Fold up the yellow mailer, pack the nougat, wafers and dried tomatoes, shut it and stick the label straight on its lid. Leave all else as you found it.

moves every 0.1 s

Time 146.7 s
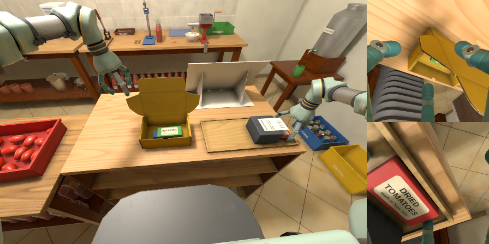C548 R635636363500600500557500418142t500419646i571541646m433539647e623554296 L436583374517598501536493593075t500545646i539477646m461477646e406523305

Rt500503501m505497501
hold
Rt500502500m503498500
Rt500502500m503498500
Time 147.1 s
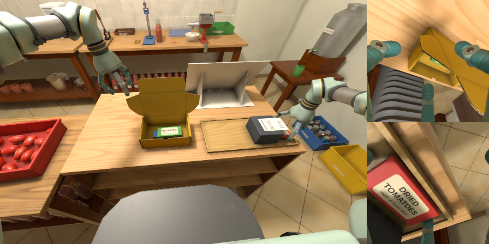C548 R635636363500600500557500418139t500422647i571541646m437537648e623554296 L436583374517598501536493593075t500545646i539477646m461477646e406523305

Rt500502500m504498500
Rt500503501m504498501
Rt500504501m504497501
Rm504497500
Rm503498500
Rm502498500
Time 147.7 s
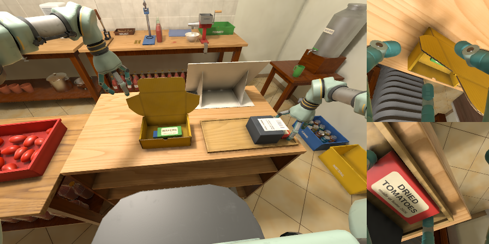C548 R636635363500600500557500418133t500425647i571541646m442534648e623554296 L437583374517598501536493593075t500545646i539477646m461477646e406523305

R499497498m503496500
R499495498
R499491498500501500500
R500486498t500502500
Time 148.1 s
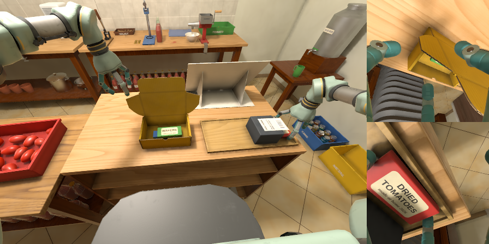C548 R636634363500600500556500417133t500425647i571541646m443533648e623553296 L437583374517598501536493593075t500545646i539477646m461477646e406523305

R501482499
R505477499
R508472499
R509467499
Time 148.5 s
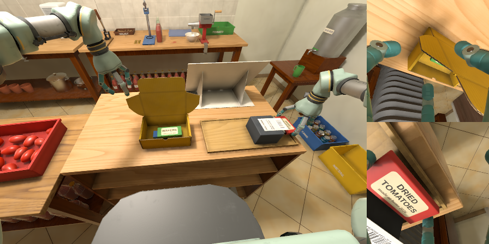C548 R638626363500600500556500417133t500424647i571541646m443533648e624550295 L436583374517598501536493593075t500545646i539477646m461477646e406523305

R507463499
R504458499
R502456498
R500461498
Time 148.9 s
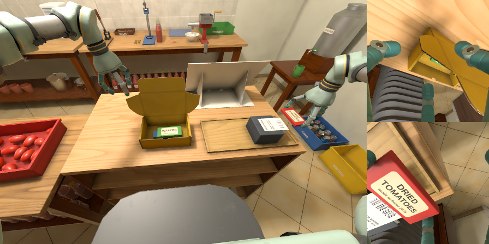C548 R640611363500600500556500417133t500424647i571541646m443533648e624543294 L436583374517598501536493593075t500545646i539477646m461477646e406523305

R499470498
R499483498
hold
hold
R498498499
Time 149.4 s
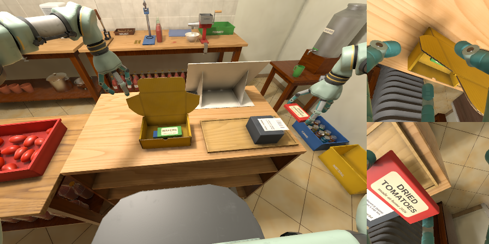C548 R640606363500600500556500417133t500424647i571541646m443533648e624540294 L436583374517598501536493593075t500545646i539477646m461477646e406523305

hold
hold
hold
R498497498
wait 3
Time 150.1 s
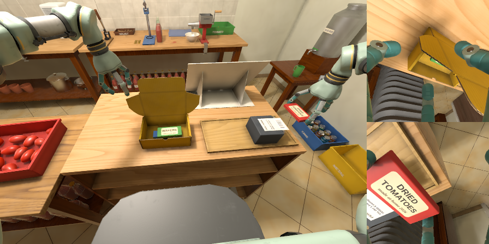C548 R640606363500600500556500417133t500424647i571541646m443533648e624540294 L436583374517598501536493593075t500545646i539477646m461477646e406523305

R483498496500504500500
R466498493500510500500
R444498490500517500500
R430498488500522500500e502493495
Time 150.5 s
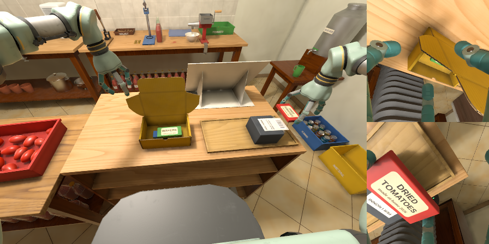C548 R626606361500600500543500410133t500424647i571541646m443533648e626539291 L436583374517598501536493593075t500545646i539477646m461477646e406523305

R420498487500524500500e497492501
R418498487500525501500
R418498487500526501500
R419498487500526501500
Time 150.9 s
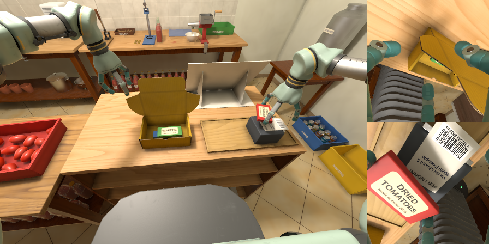C548 R596605358500600500513500401133t500424647i571541646m443533648e625536292 L437583374517598501536493593075t500545646i539477646m461477646e406523305

R419499487500526501500
R418499487500526501500
R418498487500526501500
R418498487500526501500
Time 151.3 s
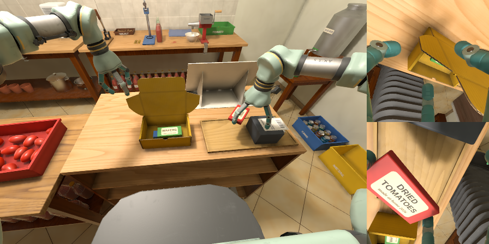C548 R566606353500600500480500402133t500424647i571541646m443533648e616535301 L437583374517598501536493593075t500545646i539477646m461477646e406523305

R418498487500525501500e456498536
R418499487500525500500
R419499487500526500500
R419499487500526501500
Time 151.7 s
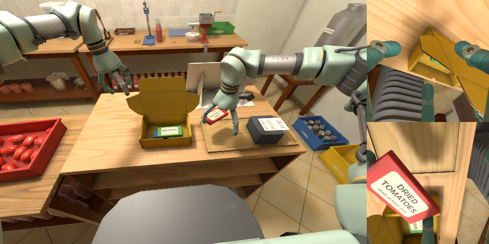C548 R536606349501600500450501414133t500424647i571541646m443533648e600534314 L437582374517598501536493593075t500545646i539477646m461477646e406523305

R419498486500526501500
R420498487500525501500
R421499488500524501500
R424500490500522501500
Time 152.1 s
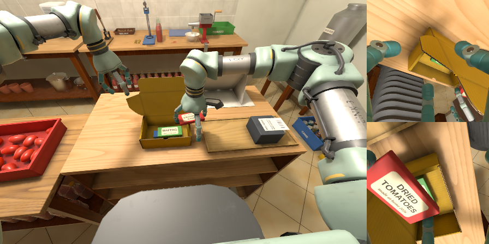C548 R506606345500600500425500434133t500424647i571541646m443533648e576536324 L437582374517598501536493593075t500545646i539477646m461477646e406523305

R430502495500516501500
R439504501500509500500
R452505504501504500500
R465504504
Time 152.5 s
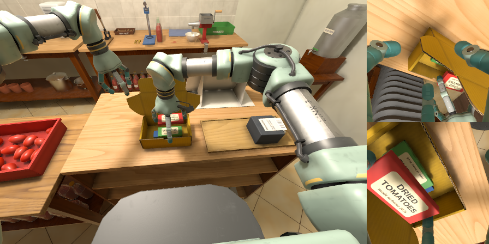C548 R485608346501600500418501443133t500424647i571541646m443533648e554539328 L437582374518598501536493593075t500545646i539477646m461477646e407523305

R481502502
hold
R500498500500500501500
hold
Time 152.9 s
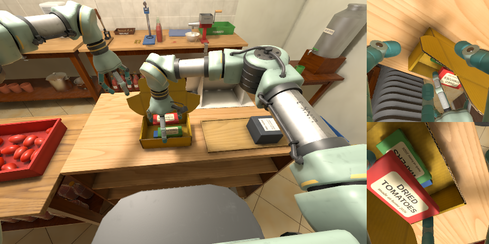C548 R481608346500600500418500443133t500424647i571541646m443533648e549540328 L437582374517598501536493593075t500545646i539477646m461477646e407523305

hold
R503506500
R505515501
R506529502
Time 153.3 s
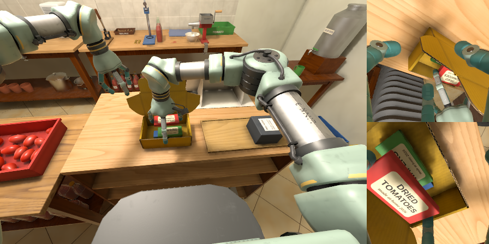C548 R482612347500600500418500443133t500424647i571541646m443533648e549542328 L437582374518598501536493593075t500545646i539477646m461477646e407523305

R504538501
R503540500
R502534499
R501523499
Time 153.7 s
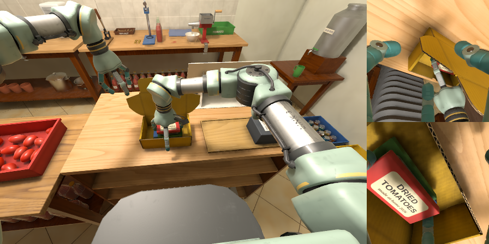C548 R483626347500600499418500443133t500424647i571541646m443533648e549551329 L437582374517598501536493593075t500545646i539477646m461477646e407523305

R501514499
R501506499
hold
hold
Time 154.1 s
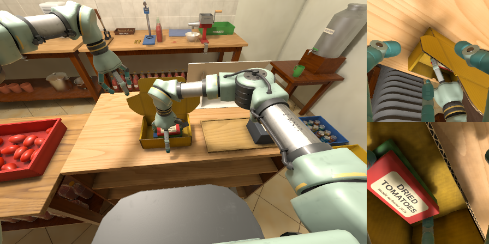C548 R483629348500600500418500443133t500424647i571541646m443533648e549554329 L437582374518598501536493593075t500545646i539477646m461477646e407523305

hold
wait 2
R503499499
hold
R503499499
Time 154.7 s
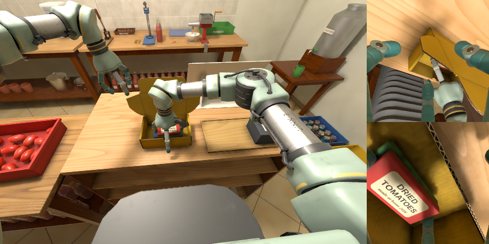C548 R483629348500600500418500443133t500424647i571541646m443533648e549554329 L437582374518598501536493593075t500545646i539477646m461477646e407523305

hold
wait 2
Rt500501500m501498500
Rt500501500m500500501
Rt500498500i501501500m499501500
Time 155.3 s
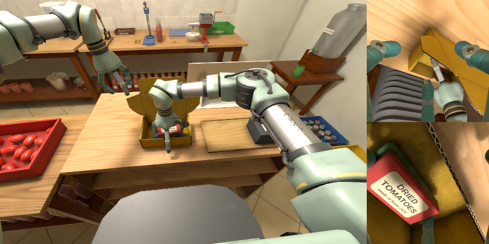C548 R483629348500600500418500443134t500424647i571541646m442534648e549554329 L437582374518598501536493593075t500545646i539477646m461477646e407523305

Rt500497500m498501500
Rt500496500m497502500
Rt500497500m497502500
Rm492504500
Ri498499500m492504499
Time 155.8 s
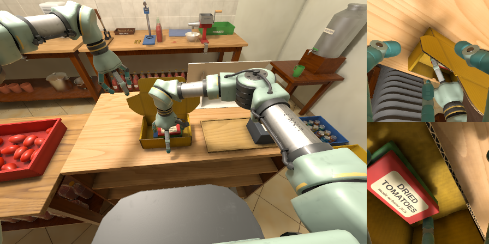C548 R483629348500600500418500443142t500419646i572542646m435538648e549554329 L437582374518598501536493593075t500545646i539477646m461477646e407523305

hold
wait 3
R501496499
R501491499
R501484499
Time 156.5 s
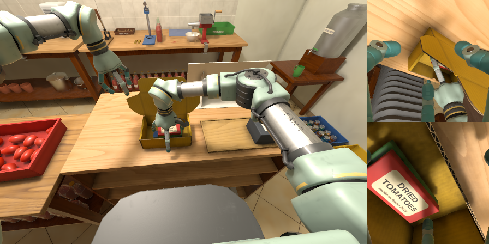C548 R483628348500600500418500443142t500419646i570540646m431540647e549553329 L437582374518598501536493593075t500545646i539477646m461477646e407523305

R501476499
R502469497
R504462494
R506462492
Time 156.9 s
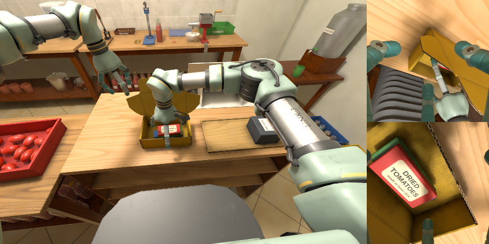C548 R483618347500600500418500443142t500419646i570540646m431540647e551546329 L437582374518598501536493593075t500545646i539477646m461477646e407523305

R507466490
R506476492
R504486495
hold
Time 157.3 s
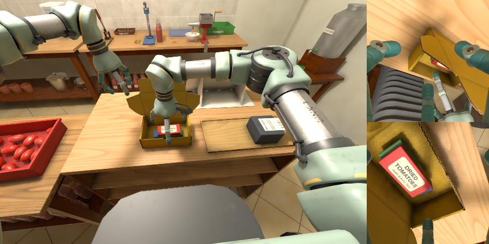C548 R485608345500600500418500443142t500419646i570540646m431540647e553540328 L437582374518598501536493593075t500545646i539477646m461477646e407523305

hold
hold
R509497500500502503500t500509500i492495500m507496500 L502498501500501500500
R518494500500504507500t500513500i489493500m510494500 L502498503500502500500
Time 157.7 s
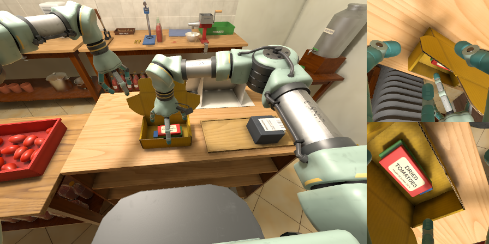C548 R486608344499600500417499444140t500422647i568539646m433539647e555540328 L437582374518598501536493593075t500545646i539477646m461477646e407523305

R531490502499507511500t500512500i489494500m509494500 L503498502
R539487503498508514500t500508500i490494500m509495500 L503498500
R544486504497509516500t500505500i489494500m509495500
R544486503496510516500t500504500i489494500m509495500
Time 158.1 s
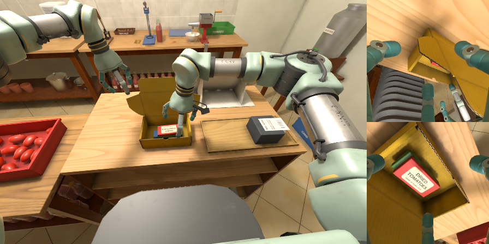C548 R498604346483599499414484452110t500435647i553531647m446531647e575543326 L437582375518598500537493592075t500545646i539477646m461477646e408523306

R544485503496510516500t500505500i489494500m509495500
R542485504496507515500t500507500i489494500m509495500
R538483506501493511500t500509500i496497500m510494500
R531481508507478506500t500509500i496497500m504498500
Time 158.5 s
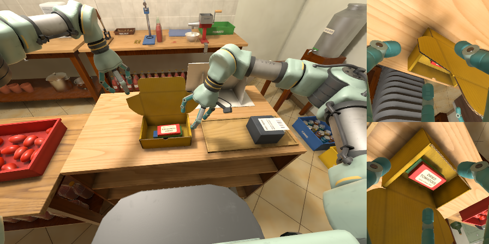C548 R513599348465593497415467458087t500443647i541524646m457525647e597548318 L437582375518598501537493593075t500545646i539477646m461477646e408523306

R522479509514462501500t500509500m504498500
R514479509518452497500t500508500
R510479510519447494500t500501500i493496500m507496499
R509479510518445493500t500512498i480489496m520488495
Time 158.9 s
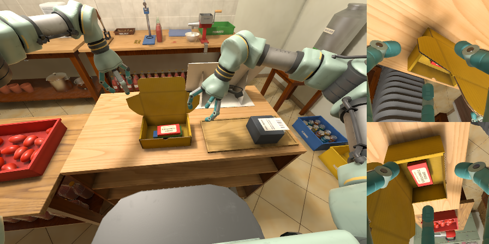C548 R520592352468595497451481415075t500452647i539522647m461523647e599541316 L437582375518598501537493593075t500545646i539477646m461477646e408523306

R510479510517444493500t500505499i495497499m505497499
R510479510516443494500t500501500i506504501m494503501
R510480514514443494500m489506502
R507481520512446494500
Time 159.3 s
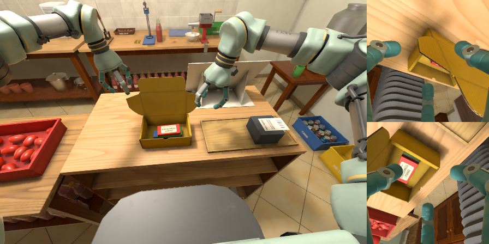C548 R524584356478597497520501402069t500456646i536521647m464521646e594532317 L437582375518598501537493592075t500545646i539477646m461477646e408523306

R501488536508462496500
R493494552505481498500
R490500557502494499500
R490501551
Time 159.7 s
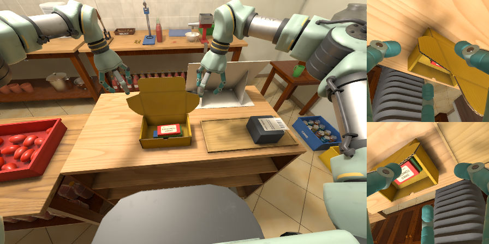C548 R523582373483598497552506415073t500455647i539523647m461522646e580528322 L437582375517598501537493593075t500545646i539477646m461477646e408523306

R493501534
R496499516
hold
R501499498
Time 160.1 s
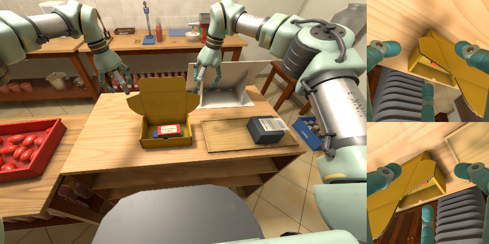C548 R521582382483599497552506415073t500455647i539523647m461522646e570529324 L437582375518598501537493592075t500545646i539477646m461477646e408523305

hold
hold
hold
hold
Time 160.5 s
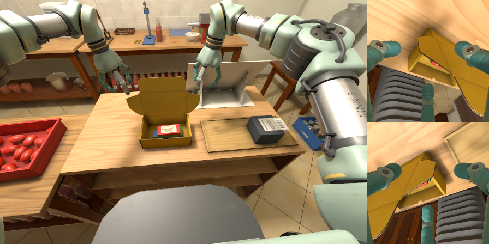C548 R521582382483599497552507415073t500455647i539523647m461522646e570529324 L437582375518598501537493593075t500545646i539477646m461477646e408523306

R499500498 L500500498
hold
hold
hold
R491499497501500500500 L509499497501500500500
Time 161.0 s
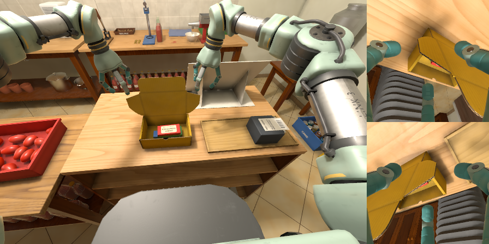C548 R521582382483599498552507415073t500455647i539523647m461522646e570529324 L437582375518598501537493592075t500545646i539477646m461477646e408523306

R481499496502499501500 L518499497502499500500
R469499495 L529499499
R465501495 L534501501
R469508496501500500500 L532508502
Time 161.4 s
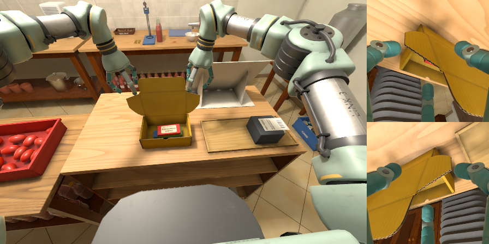C548 R511582382482598499553509416073t500455647i539523647m461522646e564529325 L446583376517598502537491593075t500545646i539477646m461477646e411523307

R479516497501501500500 L522516501501499500500
R491519499500506501500 L510519500500494499500
R498517499499512502500 L502516500499488498500
R503510499497520504500 L497510499498480496500
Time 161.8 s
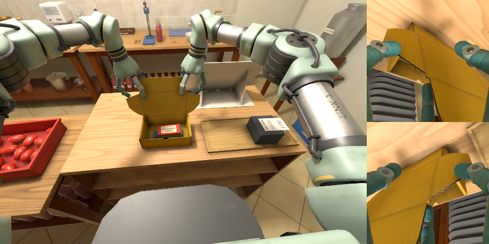C548 R506589382482598500547509412073t500455647i539523647m461522646e562533326 L451589376518598503530491595075t500545646i539477646m461477646e413526309

R505504498496526505500 L497504497497474495500
R505501494495530505500 L498501492496470494500
R502502488494531505500 L501502488495470493500
R499503486493530507500 L504503486495470492500
